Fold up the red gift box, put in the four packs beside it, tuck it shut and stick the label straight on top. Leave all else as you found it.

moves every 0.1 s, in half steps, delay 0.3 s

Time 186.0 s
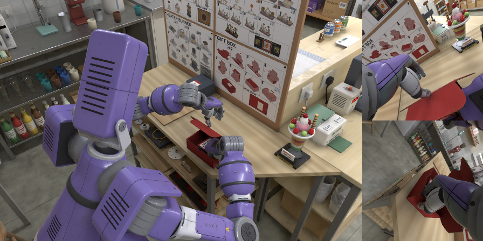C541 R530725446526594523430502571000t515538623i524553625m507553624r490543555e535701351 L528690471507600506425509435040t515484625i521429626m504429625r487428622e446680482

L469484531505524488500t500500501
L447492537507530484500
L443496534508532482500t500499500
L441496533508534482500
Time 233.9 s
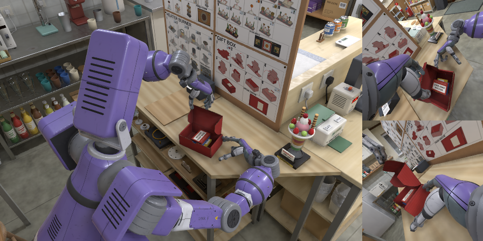C541 R536723458408531523524500597096t515488623i523606624m506606626r490540566e526705370 L515678478481598498405481475048t515484624i521422625m504422625r488422622e433646493

L560524480493462508500
L560526480494464506500
L557526479494466506500
L548522480496470505500
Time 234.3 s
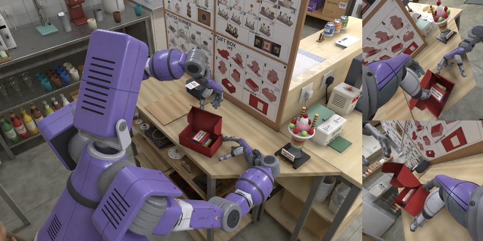C541 R537723458408531523524500597096t515488623i523606624m506606626r490540566e526705370 L525679475476596487417473452048t515484624i521422625m504422625r488422622e447644486

L533516486497480504500
L519508494499488503500
L508504498498494501500
L503502498
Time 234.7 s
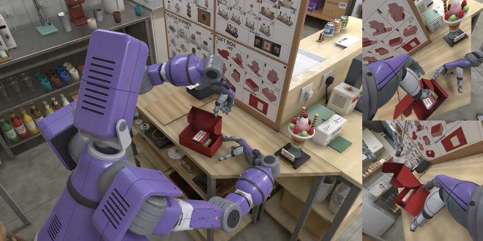C541 R537723458408531523524500597096t515488623i523606624m506606626r490540566e526705370 L537684470476594477432467435048t515484624i521422625m504422625r488422622e459645479

hold
hold
hold
hold
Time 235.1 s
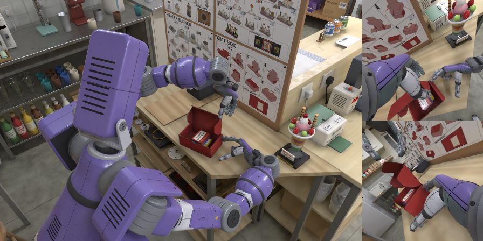C541 R537723458408531523524500597096t515488623i523606624m506606626r490540566e526705370 L538685470476594475435466433048t515484624i521422625m504422625r488422622e460645477

hold
R499498498 L500498500
hold
L499498498
hold
L500500500
R501500502 L499500503500498500500
